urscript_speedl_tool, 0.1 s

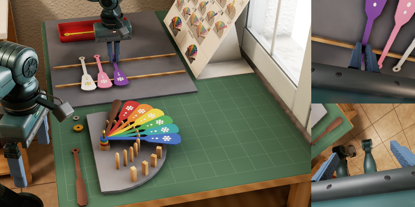R -228 611 684, 0 100 0, -15 0 -99, 110. L -130 779 1353, -1 100 1, -97 -1 -24, 9. Base. Camera 808, 0 58 82, 100 0 0

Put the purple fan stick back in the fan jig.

speedl(in_tool([0.000, 0.000, 0.000, 0.00, 0.00, 0.00]), a=5) # right
rq_move(0) # right
speedl(in_tool([0.007, -0.002, -0.090, 0.00, 0.00, 0.00]), a=5) # left
rq_move(255) # left
set_base([0.000, 0.000, 0.00])
